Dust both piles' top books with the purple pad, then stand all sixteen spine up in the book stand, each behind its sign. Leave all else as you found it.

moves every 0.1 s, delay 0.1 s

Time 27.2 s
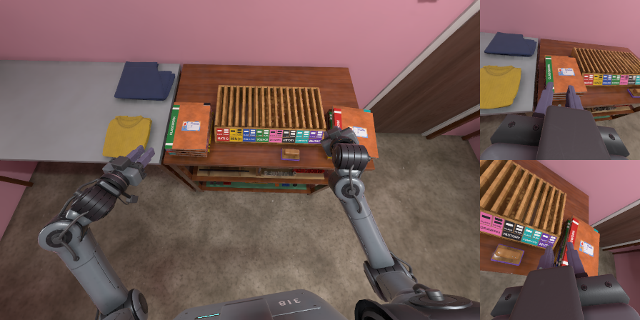C569 R589645333524563574577441525027e600645214 L421635311522544587597500476028e421649192

R547522507504491485500
R546522507504491485500
R545522508504491486500
R544522508503491486500
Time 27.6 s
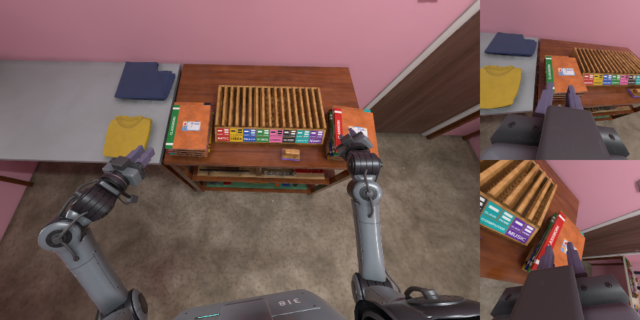C569 R609655336528553580558424530027e594647204 L421635311522544587597500476028e422649192

R542521508503492486500
R535518508503492485500e518491500
R525514508502492484500
R513511508500493484500
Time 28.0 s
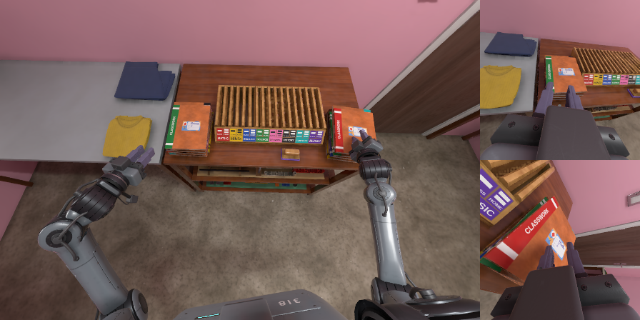C569 R627664340527543586535412533027e603642203 L421635311522544587597500476028e421649192

R505508508499494485500
R501507505500496490500
R500508502500498495500
hold
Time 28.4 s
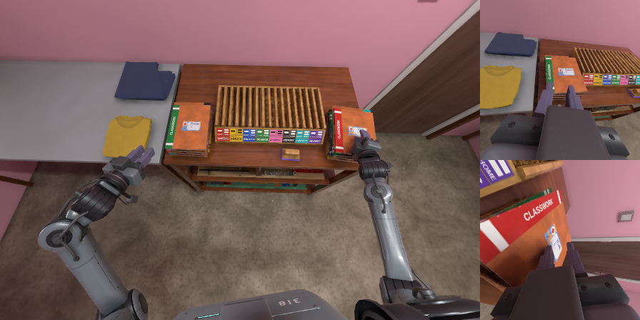C569 R631668343528537589513407535027e608640204 L421635311522544587597500476028e422649192

R500502500
hold
hold
R499503493
R497504486
